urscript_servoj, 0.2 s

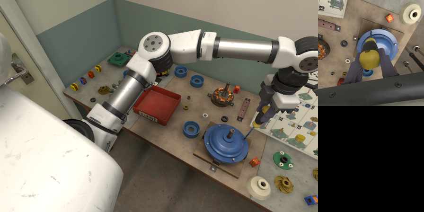R joints -1 114 89 77 66 97 -19, 675 -368 1028, -1 1 -100, -85 -52 0, 30. Torso joints 572. Base. Camera 199 -266 1499, 54 34 -77, 53 -85 -1
servoj([-0.0179, 1.9913, 1.5559, 1.3463, 1.1555, 1.6860, -0.3286])
rq_move(186)
set_torso([0.572])
set_base([0.000, 0.000, 0.0000])

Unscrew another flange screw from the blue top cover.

servoj([-0.0230, 1.9866, 1.5573, 1.3599, 1.1616, 1.6787, -0.8666])
rq_move(208)
set_torso([0.573])
set_base([0.000, 0.000, 0.0001])
